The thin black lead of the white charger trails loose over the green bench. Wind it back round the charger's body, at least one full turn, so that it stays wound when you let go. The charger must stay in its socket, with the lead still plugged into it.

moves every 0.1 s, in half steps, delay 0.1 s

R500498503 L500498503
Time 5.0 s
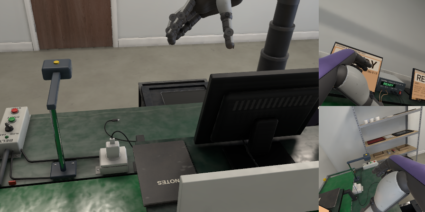C534 R538603509478566428404500529168t526482716i537682718m507683719r478684713l451681680e503482564 L712613508425539447462541583168t526518716i537318718m507317719r478316713l451319680e790658679

Ri499500500m500497500
Ri496500500m500466497r500482502l500496502
Ri493500499m501423474r501428488l503461511
Ri492500499m503406433r503397448l510407492
Ri494501499m503433425r504413407l513395443
Rm503472447r503461420l509433421
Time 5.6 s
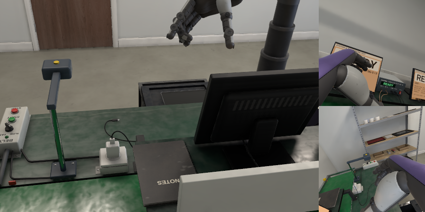C534 R538603509478566428404500529135t526481716i530682718m508604690r479609698l455633691e503482564 L712613509425539447462541583168t526518716i537318718m507317719r478316713l451319680e790658679

Rr502493458l502482438
Rm501498489l500501477
Rm500500492r501500497l502500494
Rr500501498l501500497
R499498502l501500497
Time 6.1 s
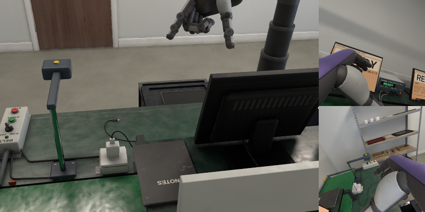C534 R538603509478566428404500529122t526481716i527683717m511576632r483570617l463567609e503482564 L712613509425539447462541583168t526518716i537318718m507317719r478316713l451319680e790658679

R496498502498502499500
R494496501497504497500l500501498
R493496499495504496500
R494494498494504495500l500501498
R491494498494506492500
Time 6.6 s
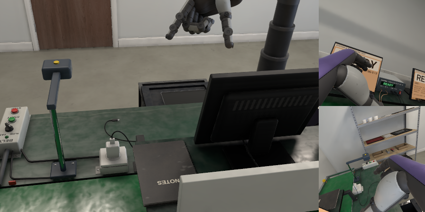C534 R537602508478564427405503532122t526481716i527683717m511576630r483571616l463568605e501483565 L712613509424539447462541583168t526518716i537318718m507317719r478316713l451319680e790658679

R487494497494508492500
R485492496491510492500
R485492493489510491500
R484492494490510490500
R481490495489512488500
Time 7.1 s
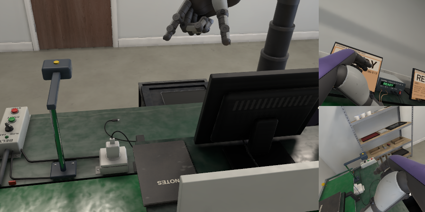C534 R534601506477561424408513538122t526481716i527683717m511576630r483571616l463568605e496485569 L712613508425539447462541583168t526518716i537318718m507317719r478316713l451319680e790658679

R479490493487514487500
R478490492486516486500
R475492492486516486500e478526511
R472490493484516484500
R472490493481518485500
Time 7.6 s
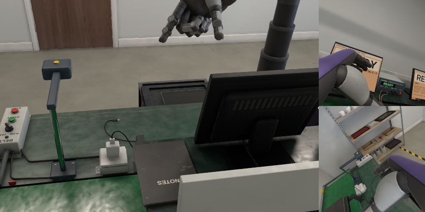C534 R528598503474555421417530548122t526481716i527683717m511576630r483571616l463568605e486490578 L712613508424538447462541583168t526518716i537318718m507317719r478316713l451319680e790658679

R469490493481520485500
R469490493483520483500
R467492493482520480500
R464494496481520482500
R464494496481522482500
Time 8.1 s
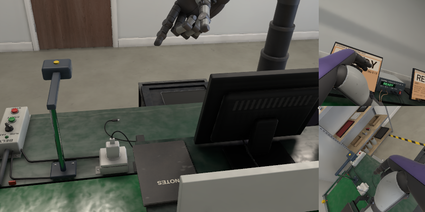C534 R520596500467547418435551556122t526481716i527683717m511576630r483571616l463568605e475499588 L712613509424538447463541583168t526518716i537318718m507317719r478316713l451319680e791658679

R464494496480524481500
R464494496480524481500
R462498499481524479500
R462500499481524479500
R460502501481526479500
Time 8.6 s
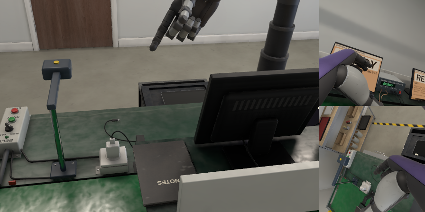C534 R510595498457540419461573557122t526481716i527683717m511576630r483571616l463568605e465514600 L712613509424539447463541583168t526518716i537318718m507317719r478316713l451319680e791658679

R462502502481526479500
R463504504481526479500
R463508504481526479500
R465512505482526478500
R465512505482526478500
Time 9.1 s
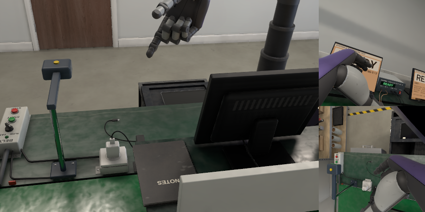C534 R499597498445538425494587549122t526481716i527683717m511576630r483571616l463568605e459533612 L712613509424539447463541583168t526518716i537318718m507317719r478316713l451319680e791658678

R468514505482526478500
R471518507482526478500
R474518507484526479500
R476520507485526480500
R478520505485526480500
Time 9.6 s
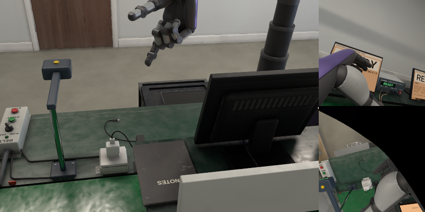C534 R490602499436542435527591532122t526481716i527683717m511576630r483571616l463568605e457553622 L712613509424539447463541583168t526518716i537318718m507317719r478316713l451319680e791658678

R481522505487524479500
R483526504487522479500e504522501
R486526504487522479500e506526499
R491526505487522479500e507524498
R493528505489522478500e507520495
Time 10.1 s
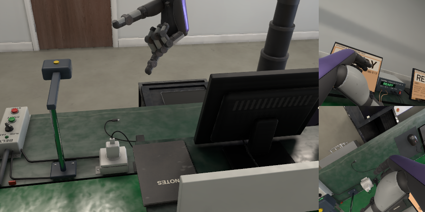C534 R484610500431550448554584509122t526481716i527683717m511576630r483571616l463568605e460573630 L712613509425539447463541583168t526518716i537318718m507317719r478316713l451319680e790658679

R493526502491520480500e508518491
R496526502491520482500e506520492
R499526502491518482500e508522491
R502526501491518482500e509522489
R503524503492516481500e512524489
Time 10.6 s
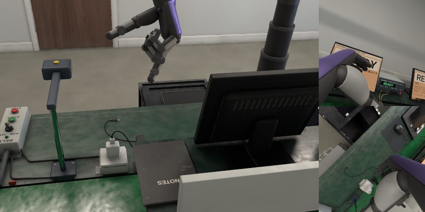C534 R483619501432560458570571490122t526481716i527683717m511576630r483571616l463568605e464586634 L712613509425539447462541583168t526518716i537318718m507317719r478316713l451319680e790658679

R503524503493514484500e513524487
R503524503494514485500e511522486
R504522501494514485500e511520483
R506520499496512486500e510518482
R507518501496510489500e511516480
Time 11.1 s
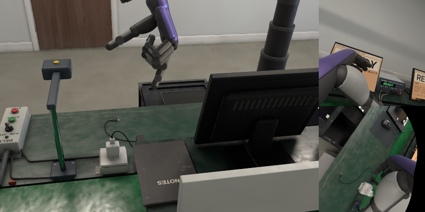C534 R484626501436568464577559476122t526481716i527683717m511576630r483571616l463568605e468596636 L712613508425539447462541583168t526518716i537318718m507317719r478316713l451319680e790658679

R506516499496510489500
R504514501496510489500
R504512501496508492500
R506510502498506493500
R506508502498504493500
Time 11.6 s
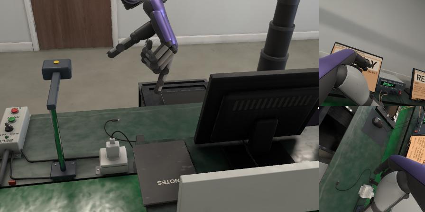C534 R485631501441574469580550466122t526481716i527683717m511576630r483571616l463568605e472602636 L712613509425539447462541583168t526518716i537318718m507317719r478316713l451319680e790658679

R504506501497502495500
R502504501498502496500e503502477
R500502503e500498474
hold
hold
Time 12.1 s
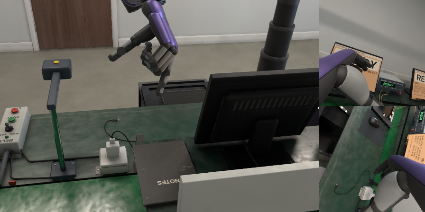C534 R486633500443577470581546464122t526481716i527683717m511576630r483571616l463568605e474606637 L712613509425539447462541583168t526518716i537318718m507317719r478316713l451319680e790658679

hold
hold
hold
hold
hold
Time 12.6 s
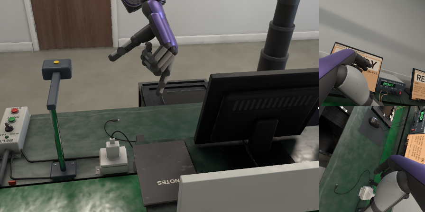C534 R486633500443576470581546464122t526481716i527683717m511576630r483571616l463568605e474606637 L712613508425539447462541583168t526518716i537318718m507317719r478316713l451319680e790658679

R502496504
hold
hold
hold
R494504508496510492500t500505501i499488502
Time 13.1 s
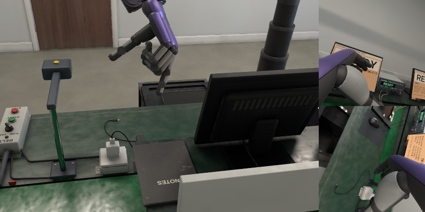C534 R486633501443576470581546464122t526481716i527683717m511576630r483571616l463568605e474606637 L712613509425539447462541583168t526518716i537318718m507317719r478316713l451319680e790658679

R487510510494520482500t500512501i499481502
R483514512492526478500t500512501i500483501
R481516510493528476500t500513500i500487500
R483516512493528476500t500513500i500487500
R483514512492528478500t500513500i500487500
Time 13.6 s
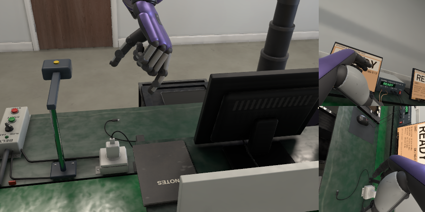C534 R483636503451584475579530447097t527495718i526662719m511576630r483571616l463568605e480615641 L712613509424539447463541583168t526518716i537318718m507317719r478316713l451319680e790658679

R481516510492528481500t500513500i500487500
R481516510492528481500t500512500i500487500
R481516513494528479500t500512500i500487500
R480518515494528479500t500511500i500488500
R479520513494528479500t500511500i500488495
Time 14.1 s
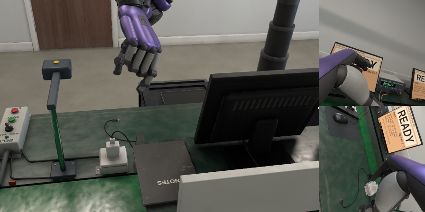C534 R479642506466592480566508425066t527516718i526640719m511576630r483571616l463568605e491627646 L712613508424539447463541583168t526518716i537318718m507317719r478316713l451319680e790658679

R478520511494528479500t499511500i500488488
R477522512494528479500t500510500i502488481
R476524514495530481500t500510494i502489484
R474528515497530479500t500510488i502490491
R473530514497528479500t501510484i501490498
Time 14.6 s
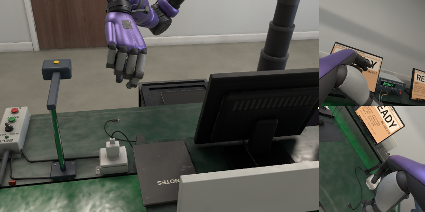C534 R473649509485597482540489409036t527535715i529618699m511576630r483571616l463568605e505639649 L712613509424539447463541583168t526518716i537318718m507317719r478316713l451319680e790658679

R467540515498526480500t502509484i501494500
R463552514502524481500t502511490i501494500
R458570507508516484500t502509495i501495500
R456580497513508490500t501508498
R463578488518502497500t500505499
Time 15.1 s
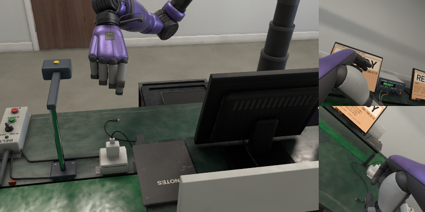C534 R465662512500599485518485403017t529549696i530609699m511576629r483571616l463568605e510643649 L712613509425539447462541583168t526518716i537318718m507317719r478316713l451319680e790658679

R473566483519500502500t500504499i500499499
R483546486514502509500t500503500
R489526491508502509500t500505499i500497498m500501499r500500498l500501499
R496508499504500508500t500502500i499500500m500501501r499500500l501500500
R499500502i500497499m500501500r500500499l501500499
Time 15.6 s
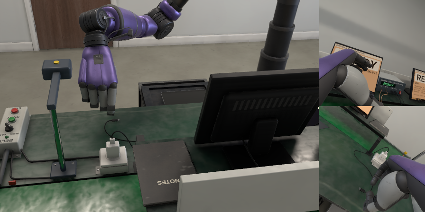C534 R459679509503600500517500401009t529556695i531607698m511576629r483571615l463568604e503638641 L712613509425539447462541583168t526518716i537318718m507317719r478316713l451319680e790658679

Rt501504499i501494498m500500495r500501496l501501496
Rt500501500i500498499m500500501r501500500l501500500
R500500503t500499501i499502501r500500502l500500502
R506508502497500500500l500499503
R514518501i500502501m499500501r499500501l500500501
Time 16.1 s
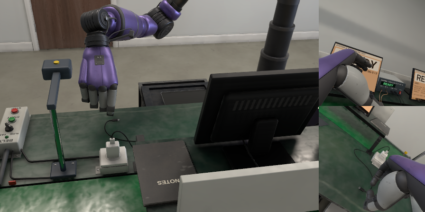C534 R459679509500600500517500401007t529558695i530606698m511576629r483571615l463568604e504639642 L712613508425539447462541583168t526518716i537318718m507317719r478316713l451319680e790658679

R520532501
R522540502499500502500m499500500
R519538502
R512526502
R506510502
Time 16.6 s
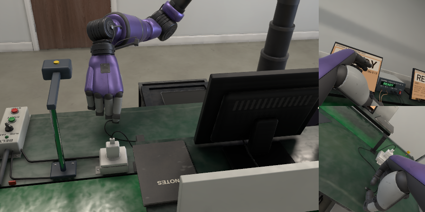C534 R463688509500600500517500401008t529557696i531607698m510576630r482571616l463568605e509642644 L712613508425539447462541583168t526518716i537318718m507317719r478316713l451319680e790658679

Ri501500500
Rm499500500
hold
hold
R499500502
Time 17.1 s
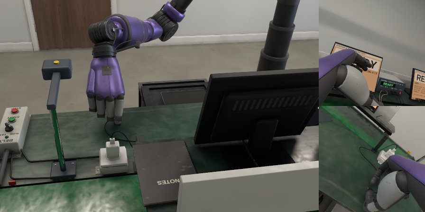C534 R464689509499600499517499401008t529557696i532607698m509576630r482571616l463568605e510642644 L712613509425539447462541583168t526518716i537318718m507317719r478316713l451319680e790658679

Rt500505500i500496500
R500500503i500495500
Rt500505500i500495500
Ri501495500
Rt500502500i501494500
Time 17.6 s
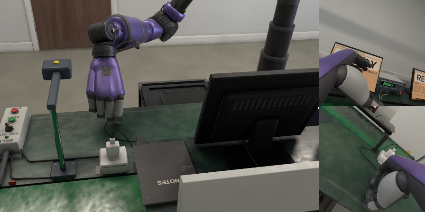C534 R464690509500600499517499401002t529561696i532604698m509576629r482571616l463568605e510643644 L712613509425539447462541583168t526518716i537318718m507317719r478316713l451319680e790658679

Rt500502500i501494500
Rt500503500i500494500
Rt500504500i500494500
Rt500504499i500495499
Rt500500499i500499499
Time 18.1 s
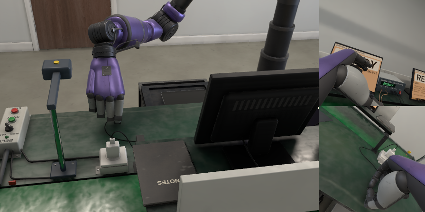C534 R464690509500600499517499401000t530565696i533595699m509576629r482571616l463568605e510643644 L712613509425539447462541583168t526518716i537318718m507317719r478316713l451319680e790658679

R500500500t501509496i502490494m500501498r500500498l501500498
R500502500t502518492i503481489m501500495r500500495l501501495
Rt503526488i504474484m501499494r500500495
Rt503526488m501500494r500500495l501501496
Rm501500494r500501495l501501496
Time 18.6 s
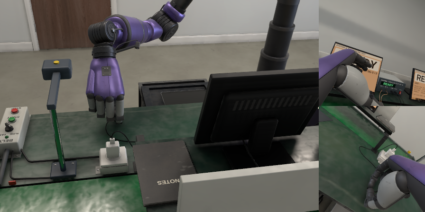C534 R464690509500600499517499401000t530566696i536594699m510576625r483571611l463569600e510642644 L712613509425539447462541583168t526518716i537318718m507317719r478316713l451319680e790658679

Rt507526487m501500495r500501495l501501496
Rm500500495r500501495l501501496
Rm500500495r500501495l500501496
Rm500500495r500501495l500501496
R499500502497500500500m500501495r499501495l500501496
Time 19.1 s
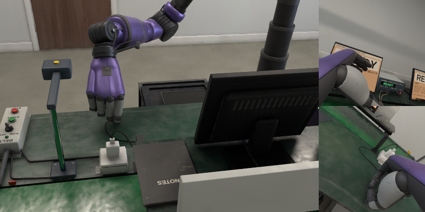C534 R464690509500600499517499401000t526565696i531595699m511576616r483571604l463571594e510643644 L712613509425539447462541583168t526518716i537318718m507317719r478316713l451319680e790658679

R495494496493502499500
R495484488487506500500m500502497r499502497l500502497
R492472475476508501500
R488464464469510503500
R484462456466512503500m500501499r500503499
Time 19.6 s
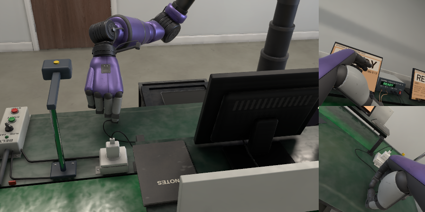C534 R463686505499599488513489402000t526565696i531595699m511578610r482573598l461573589e514645645 L712613508425539447462541583168t526518716i537318718m507317719r478316713l451319680e790658679

R483462445465512505500
R483466429468510510500
R482472415472510516500
R484480404479508522500
R485486399486506527500
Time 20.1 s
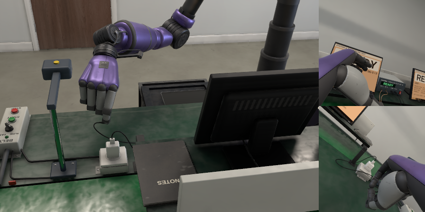C534 R457676485491591460506461408000t526565696i531595699m511579609r483576598l461574589e525651639 L712613509425539447462541583168t526518716i537318718m507317719r478316713l451319680e790658679

R487486396490504528500
R490488396492504525500
R492490397493500518500
R493492396497494510500
R494492394498486506500t509527487
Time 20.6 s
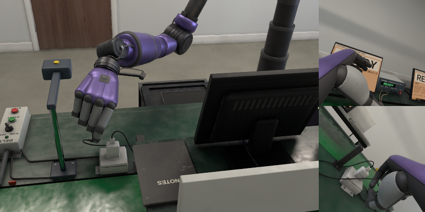C534 R453674455473586456512457410000t526565696i531595699m511579609r483576598l461574589e526648618 L713613509425539447462541583168t526518716i537318718m507317719r478316713l451319680e790658679

R501492395497480503500t507527487i506473483
R510490400496480502500
R520488407495480503500
R528486422492484506500
R529484436491488505500
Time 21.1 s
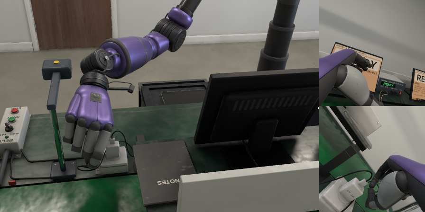C534 R455673425480586453529460413000t526566696i531595699m511579609r483576598l461574589e515631592 L712613509425539447462541583168t526518716i537318718m507317719r478316713l451319680e790658679

R524488458492492504500
R516490474492494504500
R508496491
hold
hold
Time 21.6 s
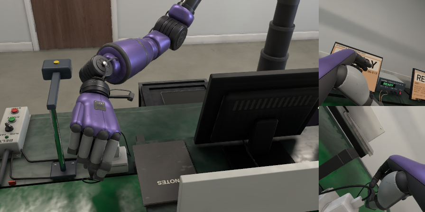C534 R460671413481583448537457418000t526566696i531595699m511579609r483576598l461574589e516626583 L712613509425539447462541583168t526518716i537318718m507317719r478316713l451319680e790658679

hold
R507488498503496500500
R515478494506490499500
R524464493510482500500
R531458494513474503500
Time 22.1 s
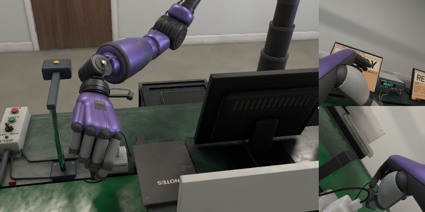C534 R462669412482584448540458418000t526566696i531595699m511579609r483576598l461574589e515624581 L712613508425539447462541583168t526518716i537318718m507317719r478316713l451319680e790658679

R524452502512470505500
R520456514513468503500
R512460526512466505500
R505466535510466503500
R503472541510466503500
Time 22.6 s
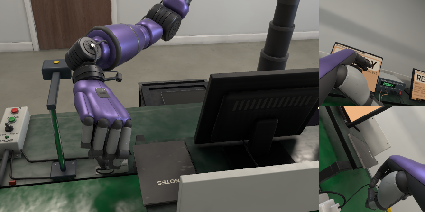C534 R469659414490589455564471429000t526566696i531595699m511579609r483576598l461574589e506610573 L712613509425538447462541583168t526518716i537318718m507317719r478316713l451319680e790658679

R501474543509464505500
R503478547509466505500
R505484551509466505500
R505490553509466508500
R506492552509468508500e507438451
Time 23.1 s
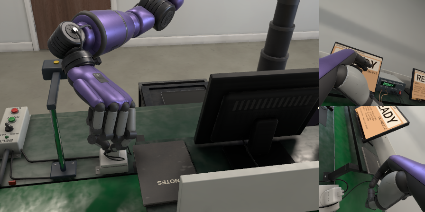C534 R471654426498591459586481453000t526566696i531595699m511579609r483576598l461574589e499598570 L712613509424538447462541583168t526518716i537318718m507317719r478316713l451319680e790658679

R511494553511468509500
R518496551512468510500
R515498554517468511500
R513498557519470508500
R512498561522474505500
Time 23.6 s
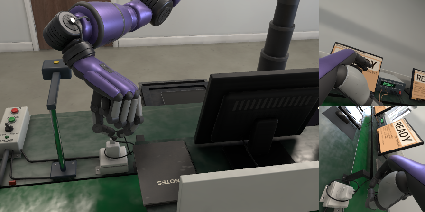C534 R474653439498594465598495481000t526566696i531595699m511579609r483576598l461574589e497593568 L712613509424539447462541583168t526518716i537318718m507317719r478316713l451319680e790658679

R511502566525478505500
R505514572523488503500
R499528577518498500500e508510499
R496546577514502499500e512532510
R497558573510504498500e509538518
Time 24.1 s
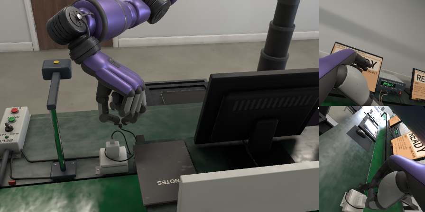C534 R475655458496598481600503496000t526566696i531595699m511579609r483576598l461574589e495594572 L712613509424538447463541583168t526518716i537318718m507317719r478316713l451319680e790658679

R500566562508508499500
R504566555507510501500
R507566548506512502500
R508562540505510504500
R507550532503508503500
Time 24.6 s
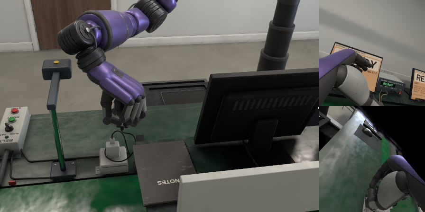C534 R475674475492599486599506486000t526566696i531595699m511579609r483576598l461574589e493612592 L712613509424539447463541583168t526518716i537318718m507317719r478316713l451319680e791658679

R503532521502506501500e517518498
R503516513502504501500e517508483
hold
hold
hold
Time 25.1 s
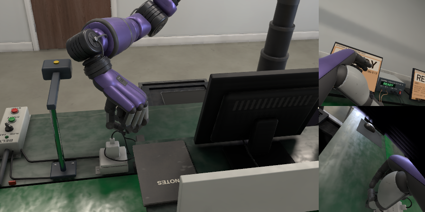C534 R476681479490599487598508482000t526566696i531595699m511579609r483576598l461574589e494616596 L712613509425539447462541583168t526518716i537318718m507317719r478316713l451319680e790658679

R501498506
R507500511
R515502520501502498500
R527504533501504496500
R536504545502506494500
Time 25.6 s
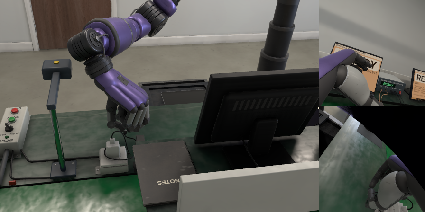C534 R478681481490599488598507481000t526566696i531595699m511579609r483576598l461574589e495619600 L712613508424539447462541583168t526518716i537318718m507317719r478316713l451319680e790658679

R544506554504508493500
R548508558504508493500e523536529
R548510555505506494500
R541510547506504492500e508514519
R530506535506502492500e492496509
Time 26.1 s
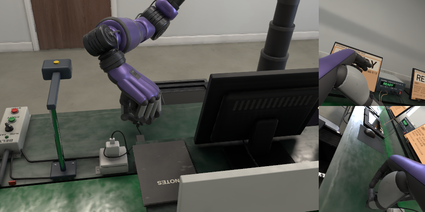C534 R489682494493599489597504474000t526566696i531595699m511579609r483576598l461574589e498628614 L712613508424539447463541583168t526518716i537318718m507317719r478316713l451319680e791658678

R520504527e488490498
R512502517504500495500e494490485
hold
R502500507
hold
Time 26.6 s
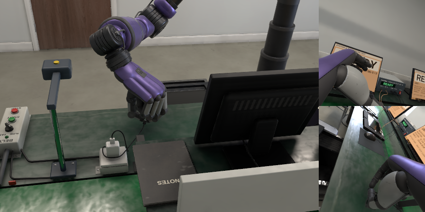C534 R494683499495600491596502472000t526566696i531595700m511579609r483576598l461574589e496628621 L712613508425539447462541583168t526518716i537318718m507317719r478316713l451319680e790658679

hold
R512498502498502499500
R521498497498508499500
R535498490496514499500
R546498479490520500500
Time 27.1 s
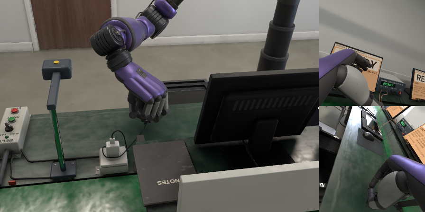C534 R495683498496600491595501469000t526566696i531595700m511579609r483576598l461574589e497629621 L712613508425539447462541583168t526518716i537318718m507317719r478316713l451319680e790658679

R555496471488526498500
R559494466487528497500e557546500
R559494460486530499500e562546497
R557496456485530496500e563542493
R552494452484528494500e564538488
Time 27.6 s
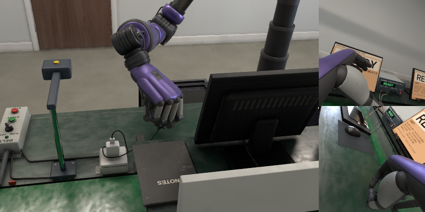C534 R509683489494599484584497446000t526566696i531595700m511579609r483576598l461574589e509640626 L712613508425539447463541583168t526518716i537318718m507317719r478316713l451319680e790658679

R545494452484528492500
R541494453484526492500
R534494458486522491500
R525496469489516494500
R517496480491510495500
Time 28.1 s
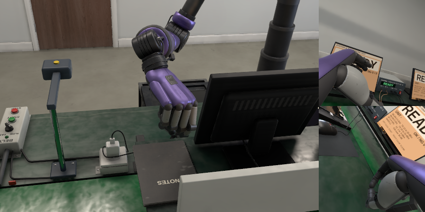C534 R521682475495597476566485427000t526566696i531595700m511579609r483576598l461574589e525649626 L712613509425539447462541583168t526518716i537318718m507317719r478316713l451319680e790658679

R509498492
hold
R502498501497500500500
hold
hold
